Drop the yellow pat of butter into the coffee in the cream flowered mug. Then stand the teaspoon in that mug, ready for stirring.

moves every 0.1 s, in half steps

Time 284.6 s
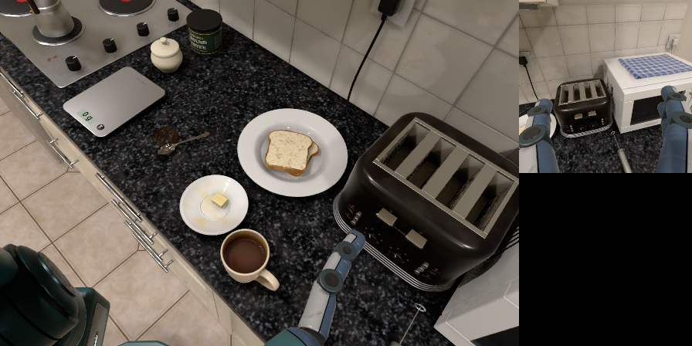C556 R525564262583515553554498416106t500437622i510562623m490562623e441531267

R499500497t500501500i500499500m500499500
R497508503498498499500t500509500i500491500m500491500
R491520514496494501500t500512500i500488500m500488500
R484536528493486502500t500511499i500489499m500489499
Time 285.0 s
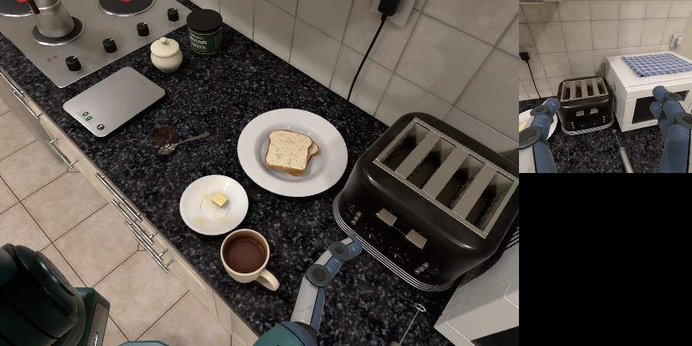C556 R524568264581517556557496418091t500446623i510552624m490552624e441531267

R475552540488480504500t500508499i500490499m500490499
R473564548483476505500t500506500i500489500m500489500
R471572553482474504500t500506500i500488500m500488500
R467574556482472504500t500506500i500488500m500488500e503506484
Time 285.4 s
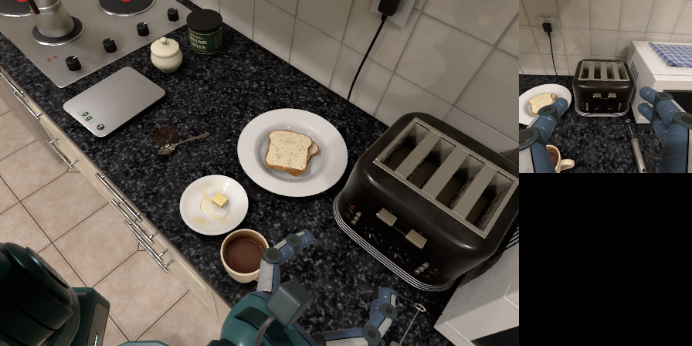C556 R517583276569526567571488431070t500454622i510539623m490539623e442531265

R467574556482474504500t500507500i500488500m500488500e505510485
R466574556482476504500t500508500i500490500m500490500e508510490
R467574556483478505500t500509500i500495500m500495500e512512496
R469574557483480505500t500509500i500496500m500496500e515516501
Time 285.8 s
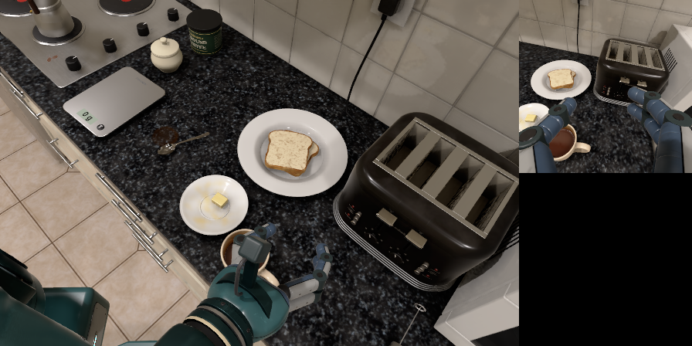C556 R510600290556537574583482447051t500464622i510529623m490529623e445534262

R469574557484482503500t500509500e516518503
R467574556486484504500t500502500i500496500m500496500
R467574556488488504500t500511498i500490498m500490498
R469574559488490504500t500504499i500497499m500497499
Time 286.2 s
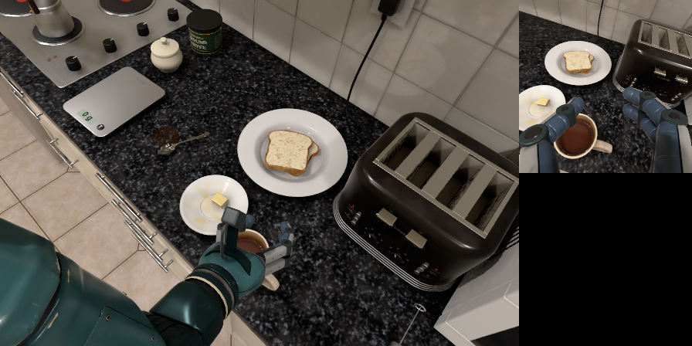C556 R502616303546546576589480458035t500473622i510523622m490523622e450538263

R467574558490490505500t500502500i500502500m500502500
R467574558490492503500t500498501i500505501m500505501
R467574558490494503500
R467572558492496504500
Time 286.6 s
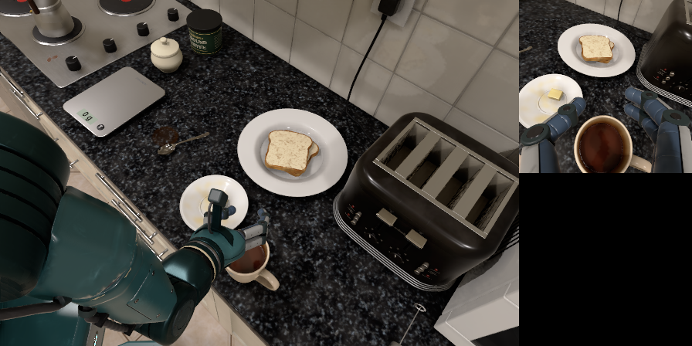C556 R495633317540553575591479465040t500472622i510526623m490526623e457546271

R469572559494500504500e532550564
R471574560494500504500e535554574
R473574558494500504500e528558576
R473572558496502505500e516562582
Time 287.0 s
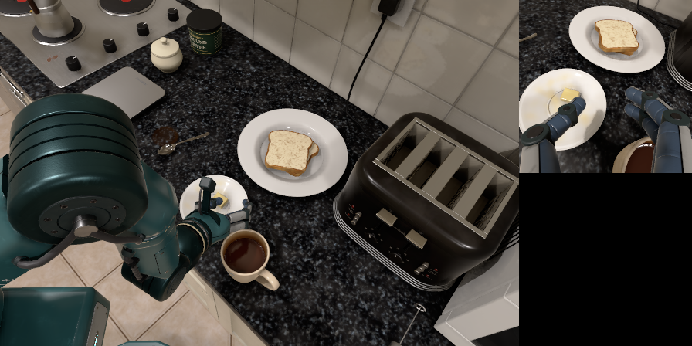C556 R489648329538557573592481466040t500472622i510527623m490527623e464558285

R473570558497502503500e507564583
R475562553497502501500e495558575
R480552544e488552559
R487538531e490538545
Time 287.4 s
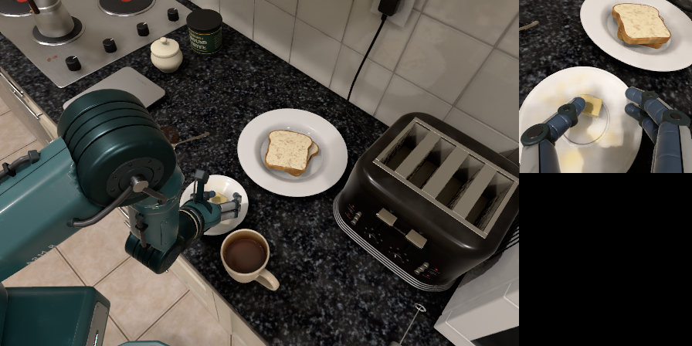C556 R484663342538559571592481466040t500472622i510527623m490527623e464571301

R493524521e496528535
R496514511e496516522
Re495508509
hold
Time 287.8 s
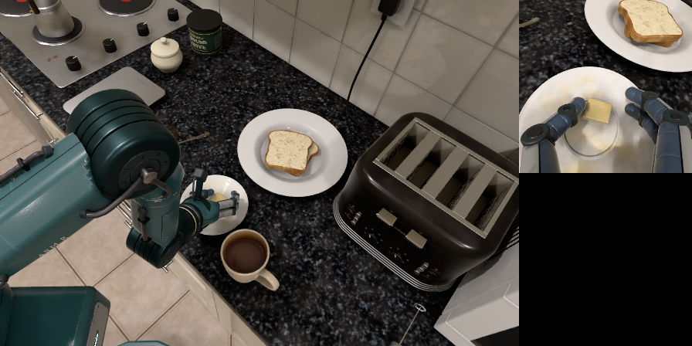C556 R483666344539559571592481465040t500472622i510527623m490527623e464575305

hold
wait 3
R501498496
hold
hold
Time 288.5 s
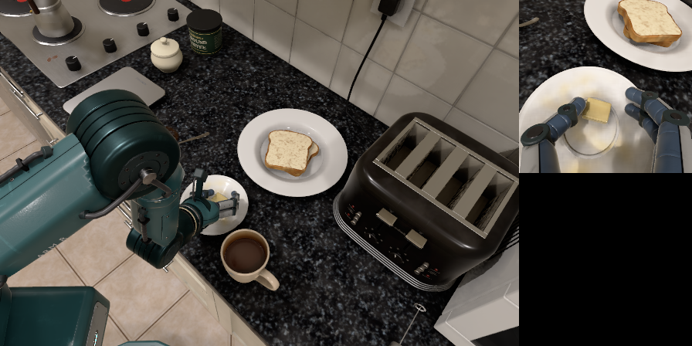C556 R483666344539559571592481466040t500472622i510527623m490527623e464575305

hold
R498502499
R496506499499496502500
R496506501499494502500
R496506501500494500500
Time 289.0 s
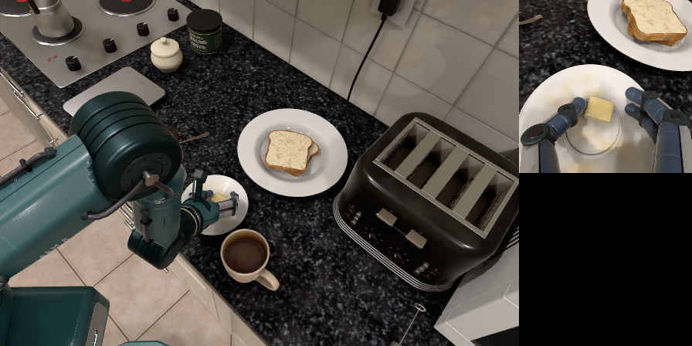C556 R482667344536559572593482468040t500472622i510527623m490527623e465576305

R496508501
R496508499500498500500
R496508499
R501508498
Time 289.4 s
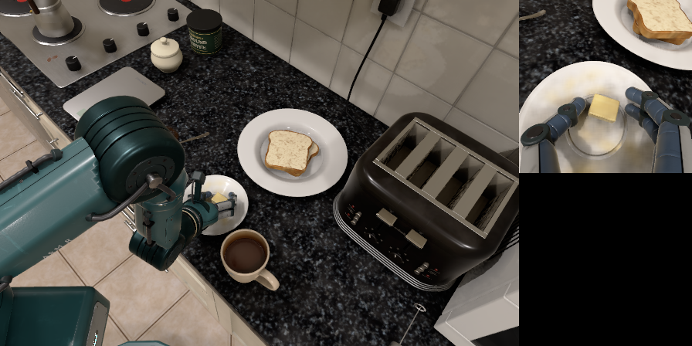C556 R481669345535559572593482470040t500472622i510527623m490527623e465578306

R501508498
R499508497
R499508497
R501498498
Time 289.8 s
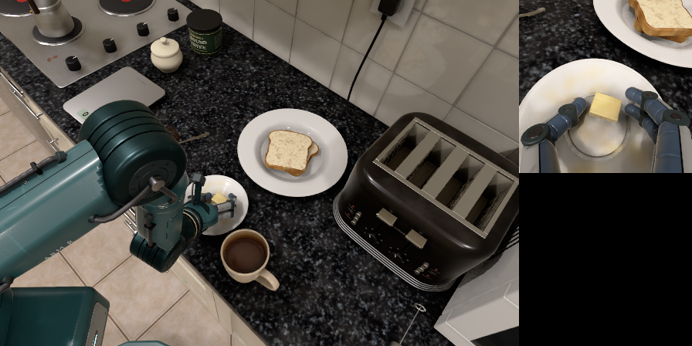C556 R481670345535559573594482470039t500473622i510527623m490527623e465580306

hold
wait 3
Rt500499500
Rt500502500i500498500m500498500
Rt500505500i500495500m500495500
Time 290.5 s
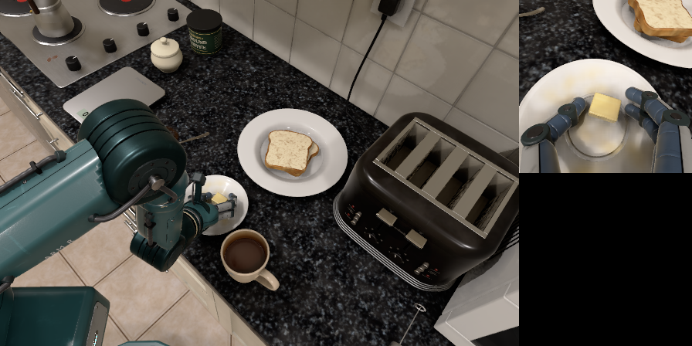C556 R481670345535559572594482470039t500473622i510526623m490526623e465579306

R501500496
Rt500505500i500495500m500495500
Rt500505500i500495500m500495500
Rt500503500i500498500m500498500
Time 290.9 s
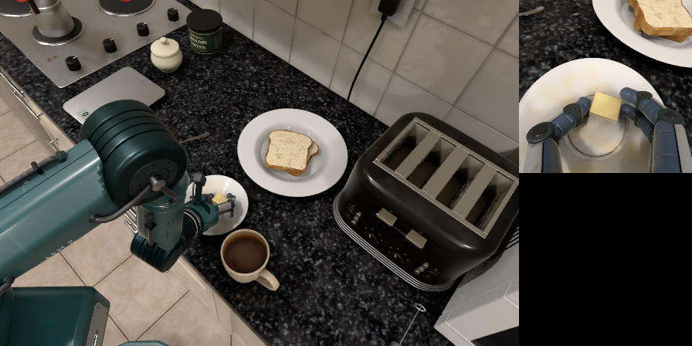C556 R482670344535559572594482470028t500478622i510520623m490521623e465579306

Rt500505498i500496499m500496499
Rt500506498m500495499
hold
R499500497
Ri500499500
hold
Ri500499500
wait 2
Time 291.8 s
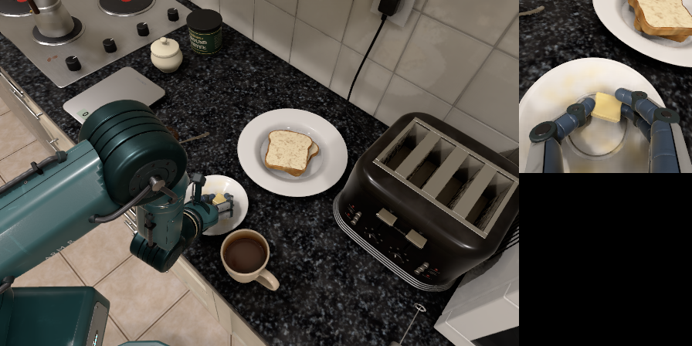C556 R481670344535559572593482470021t500482621i510516622m490520623e465579306

R501480496m500495499
R502458494502498501500
R505434487509496503500
R510418478513496505500
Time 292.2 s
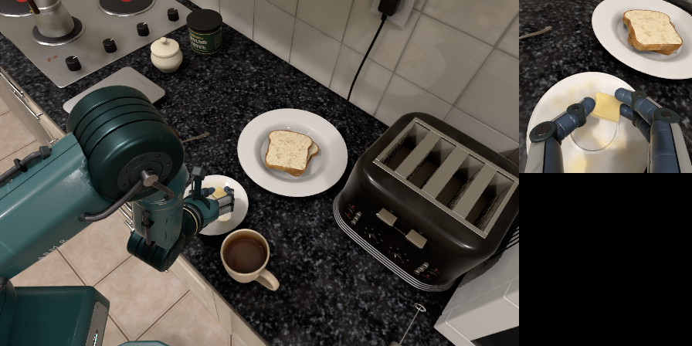C556 R482659343533557575594484470021t500483621i510516622m490519623e466572302

R515410463514498507500
R522412449513502507500i500499500e507428432
R530426432508506507500e494434420
R532442420502512507500t500503500e481444421
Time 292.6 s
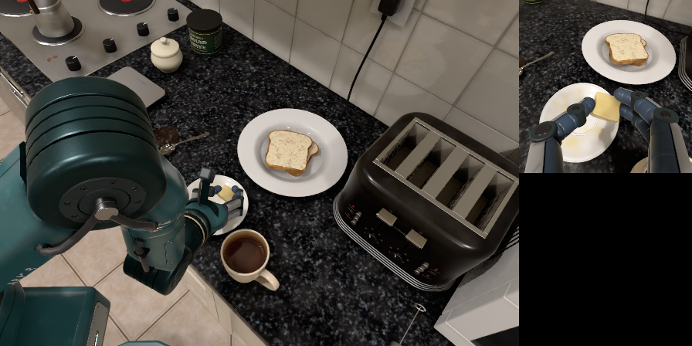C556 R488642330533553578594491466020t500483621i510515622m490519623e468556287

R536468411495518507500e478460431
R536494409489522507500e488478445
R534512423489522507500
R528522440490518505500t500502500i500501501
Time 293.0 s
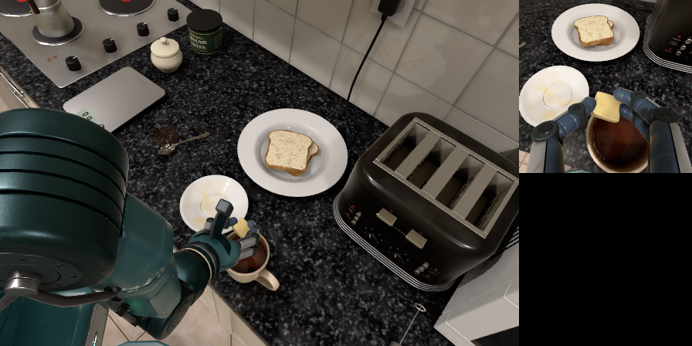C556 R495641313542560568588493453019t500483622i510515622m490519623e466550274

R519526458493510502500t500501500m500497500
R511520474
R505510487498502499500
hold
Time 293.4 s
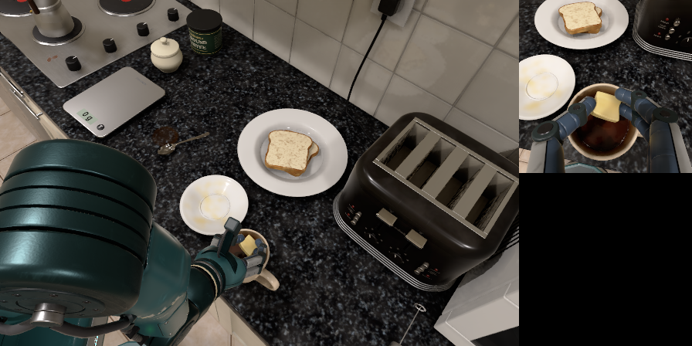C556 R497645308544562565586492450020t500483622i510516623m490519624e469553270

Rt500501500
Re480504502
R499500497e478502501
hold
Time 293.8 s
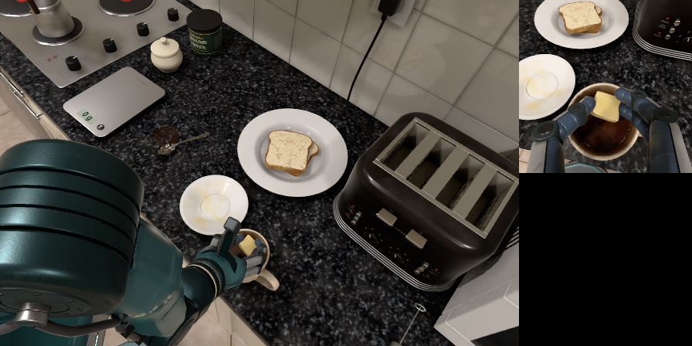C556 R497645308544562565586492450020t500483622i510516623m490518624e467553270

hold
hold
Rt500498501i500503501m500501500
Rt500486504i500514503m500513503
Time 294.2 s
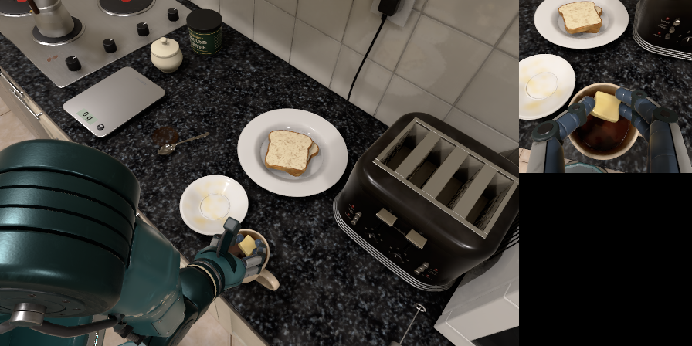C556 R497645308544562565586492450023t500481623i510518624m490519624e467553270

Rt500471504i500531503m500527503
Rt500463500i500534501m500539499
Rt500467496i500533497
Rt500482496
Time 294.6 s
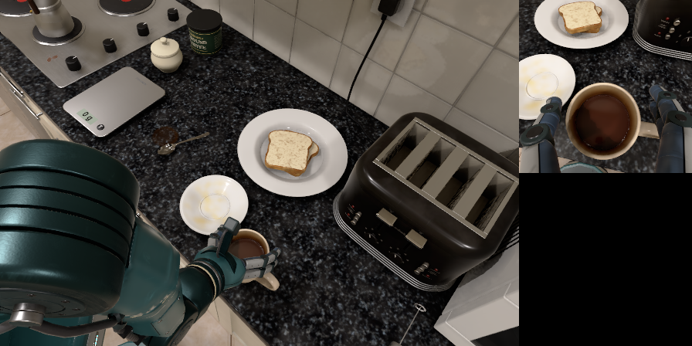C556 R497645308544562565586492450100t500442624i510556625m490556625e467553270

Rt500491497m500509498
Rt500495498m500505499
Rt500498499i500501499m500501499
R496492505502498501500t500508500i500492500m500490500
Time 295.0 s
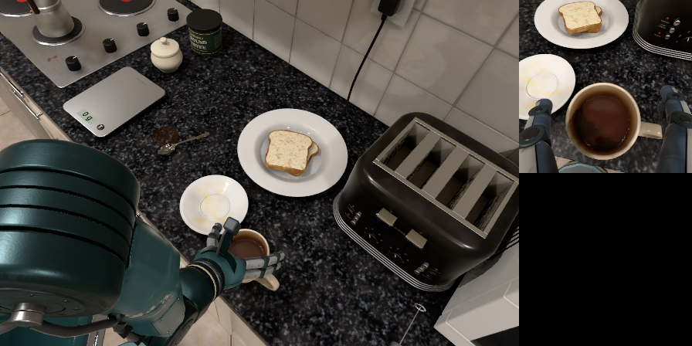C556 R497645308544562565586492450106t500437622i510562624m490561624e467553270

R490482518502492501500t500512500i500489500m500489500
R484478526503484499500t500511499i500489499m500489499
R483480530503476499500t500508499i500490499m500490499
R482482532503468499500t500506499i500490497m500489496
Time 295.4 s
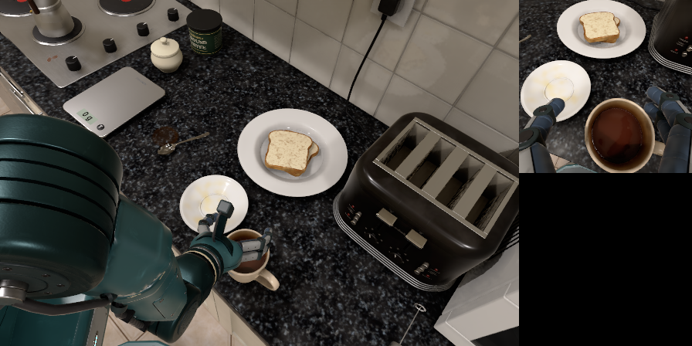C556 R493641315534561572593492463081t500451622i510547623m490546623e465550272

R484486535505464498500t500506500i500488493m500488492
R483490536505464498500t500506498i500487488m500487487
R480492538505462498500t500507495i500488488m500489489
R477494541505462498500t500508492i500489492m500490493
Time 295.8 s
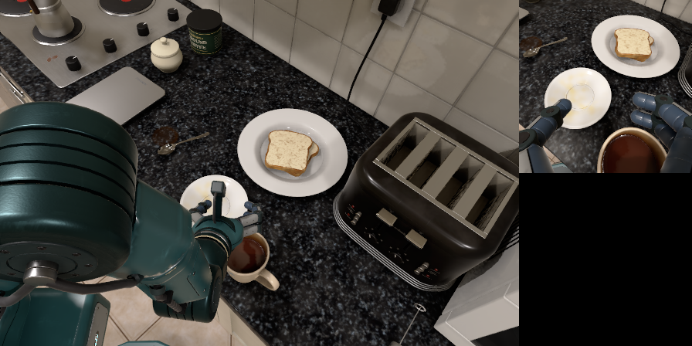C556 R489639324514558581599491490056t500459619i510530611m490529610e467550275

R477498543503464497500t500509490i500490497m500490498
R478502543503464497500t500511491i500494500m500495500
R476504545505464498500t500509494i500495500m500495500
R475506548506464496500t500507497i500496500m500496500
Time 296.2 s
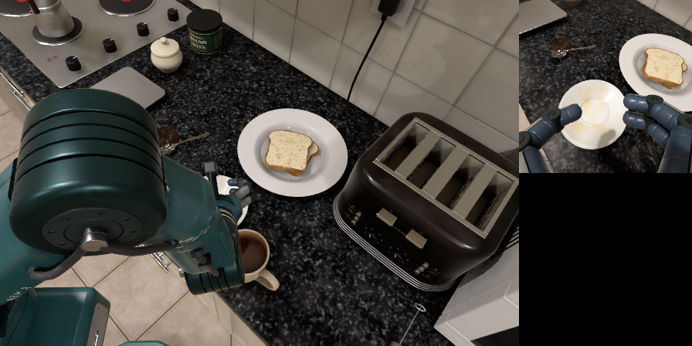C556 R483640334492556583598488517036t500472609i510522609m490522609e470553281

R473508552504462495500t500505499m500497500
R472510556502464494500t500507500
R468514561502464494500t500506499i500499499m500499499
R463518570502464494500t500506499i500499499m500499499
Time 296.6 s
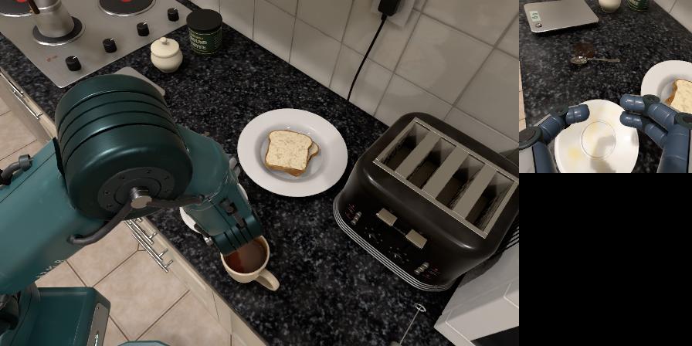C556 R476643348471555578588484544026t500479608i510520609m490520609e471558291

R458520578503466492500t500499500i500499500m500499500
R453522585499472491500t500500499i500498500m500498500
R452526587496478492500t500499501i500500501m500501501
R452530587496484492500i500501500
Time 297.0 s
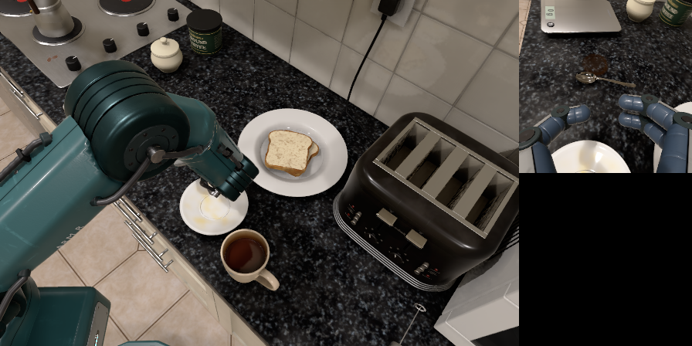C556 R466649367458558570576481562025t500479608i510519609m490519609e468566304

R453538585494490492500t500500501m500501500
R455544580490494492500
R458548576489500494500
R464550566491502495500
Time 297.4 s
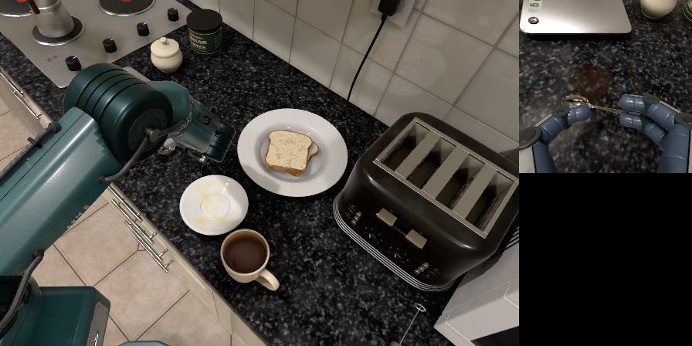C556 R456659385458565563572482567026t500479608i510520609m490519609e460576317

R471546551495502496500
R481536536
R488526521
R494514511
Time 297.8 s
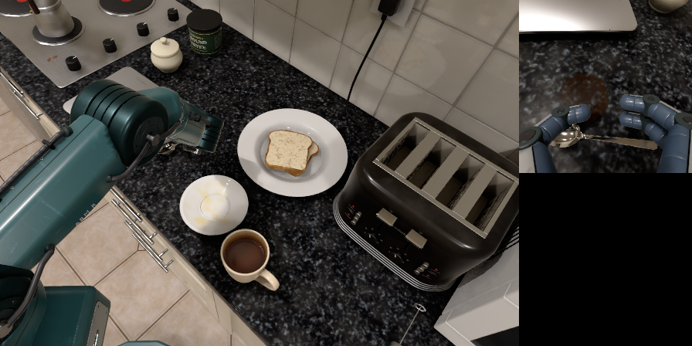C556 R452666392459567562572482567026t500479608i510520609m490519609e457586322

R499504502
hold
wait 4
R498498495
hold
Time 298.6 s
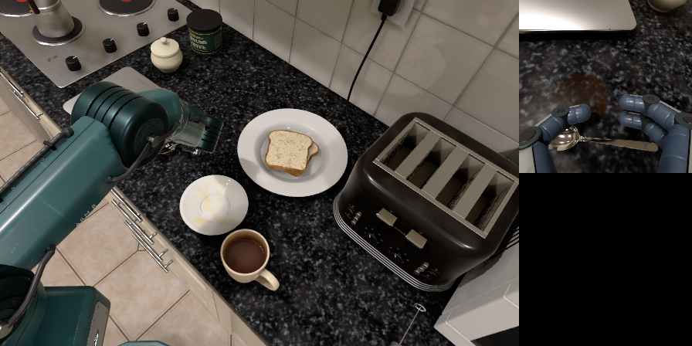C556 R452667393460566563573482566026t500479608i510520609m490519609e456587322

hold
R501500498500502500500
R506512502500510500500
R513522507500518500500
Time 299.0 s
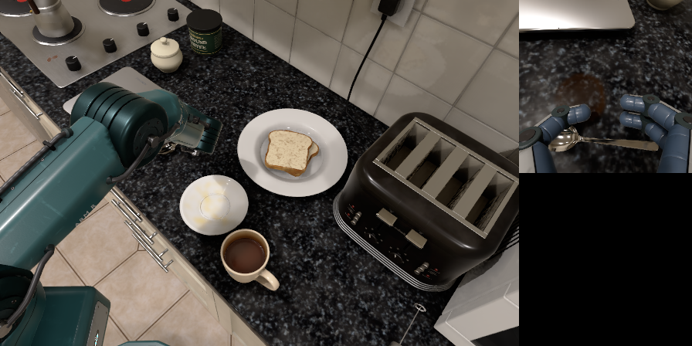C556 R453668393462567564575482564026t500479608i510520609m490519609e456588322

R513526505500518500500
R510526497500512500500
R514518484500506500500
R520506469
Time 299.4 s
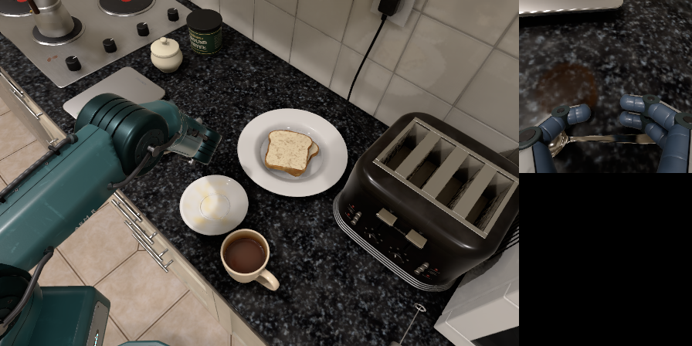C556 R456674393468567567581482557026t500479608i510520609m490519609e456592322

R526500456
R530500451
R528500451
R527498454
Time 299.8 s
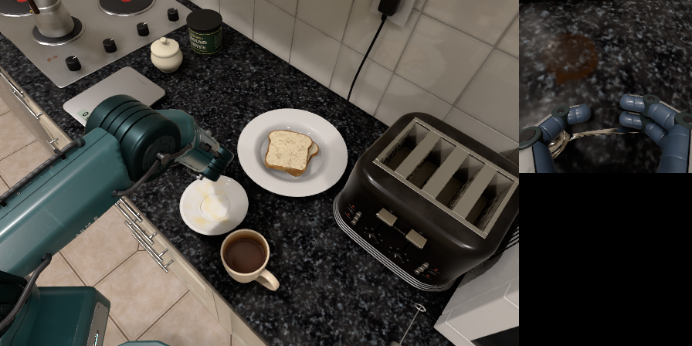C556 R462674384468567567581482556026t500479608i510520609m490519609e461589318

R521498465500500500500
R516498474
R505488487497502501500
R499478497494506504500
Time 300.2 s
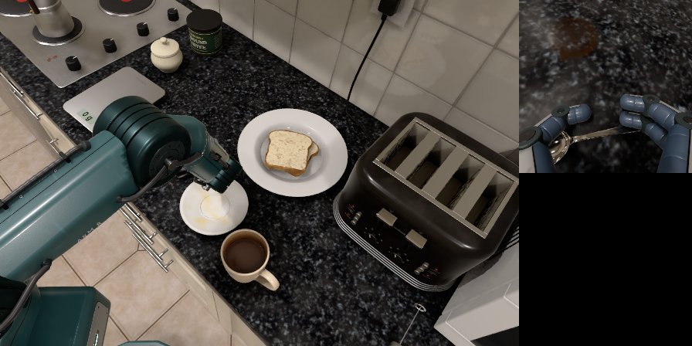C556 R466673378468567567581483556026t500479608i510520609m490519609e464586316

R495478502490512509500
R497482501485516514500
R499482502481518517500
R502482501478520515500
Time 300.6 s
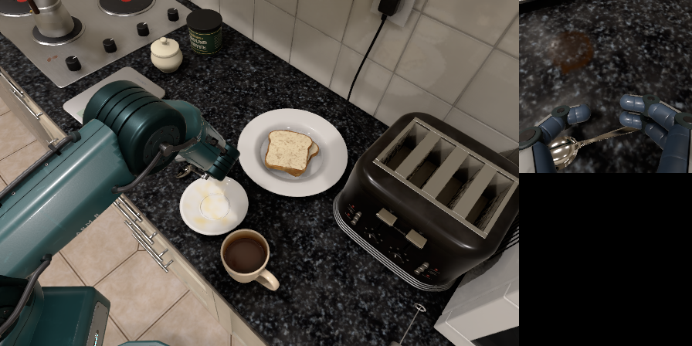C556 R465669379469571563588496547026t500479608i510520609m490519609e463581317

R502480501476522513500
R504480499476522513500
R507484498475522510500
R511486498474524508500t500504500i500496500m500497500
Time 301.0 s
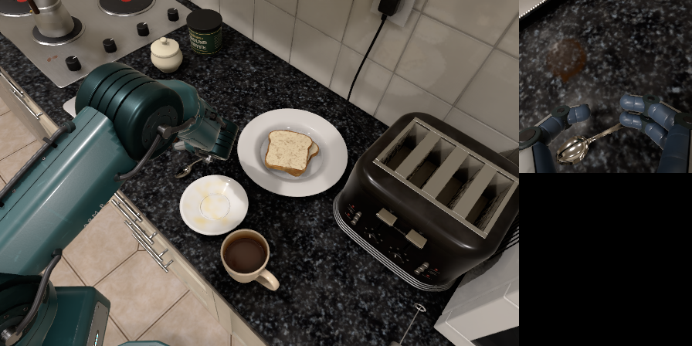C556 R466666380472579554594512531026t500479608i510520609m490519609e463576318

R511488498475526504500t500503499i500499500m500499500
R514490496476526502500t500503500i500497500m500497500
R513494494477526500500t500501500i500499500m500499500
R513496494478526496500t500502499i500498499m500498499
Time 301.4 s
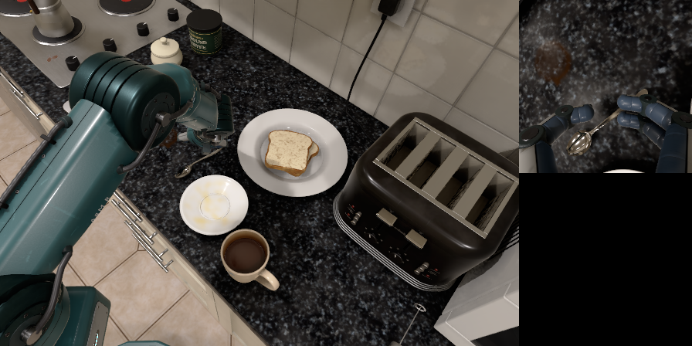C556 R470664379480588543598518510021t500482608i510517609m490517609e462573318

R510498495477526494500t500499500i500499500m500499500
R510502495477528492500t500501499i500498499m500498499
R510504495480530491500t500500501i500500501m500500501
R508504494481530489500
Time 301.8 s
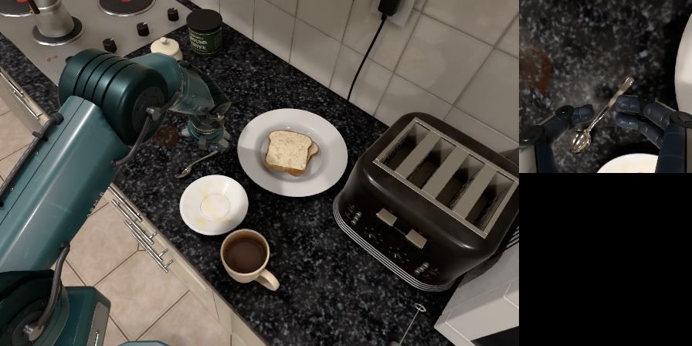C556 R473665379493595531598512487019t500483608i510516608m490516608e458573320

R508506494481528489500
R506510496483528488500
R503510497485530488500
R503510497485528488500
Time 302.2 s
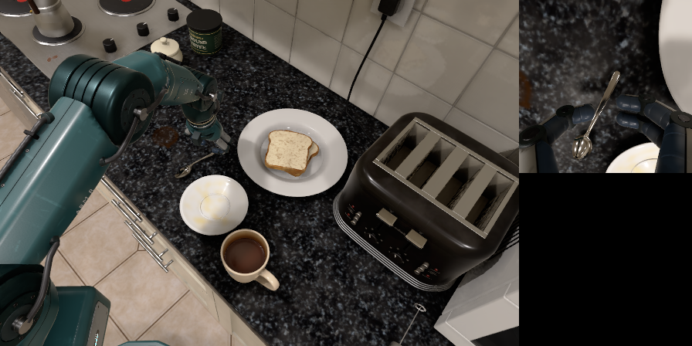C556 R474667379506598519594501465019t500483609i510516609m490517609e453578323

R503508497487524489500
R501510496491520490500
R499514496496512494500
R499518496499506497500
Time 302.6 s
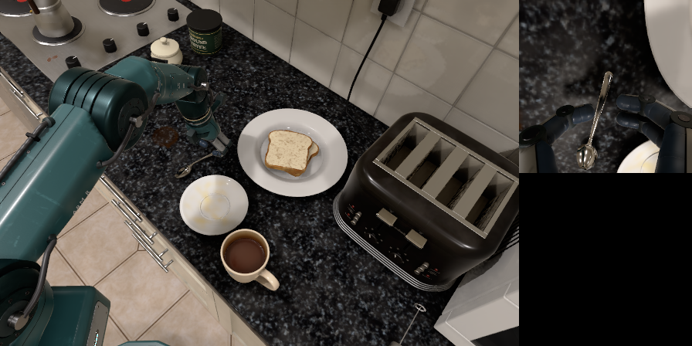C556 R475670379514598510588492452019t500483609i510516609m490517609e450584325

R500512494
hold
hold
hold
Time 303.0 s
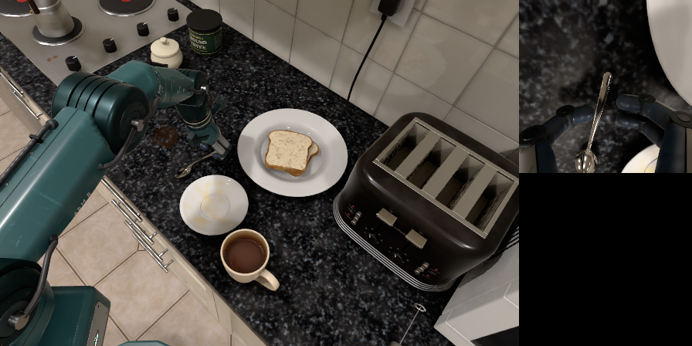C556 R475671378515598510587492451019t500483609i510516609m490517609e450585325

R499500497500494500500
R498504499500486500500
R497506501500478500500
R497506503502472501500
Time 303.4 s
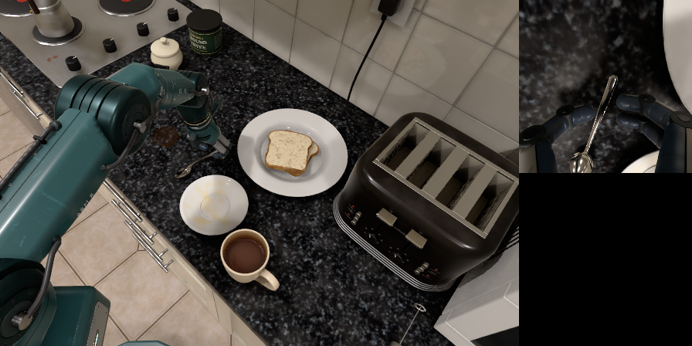C556 R475673379514598511592492463019t500483609i510516609m490517609e451586325

R499508502502474501500
R499508497500486500500
R499508497500494500500
R499506497
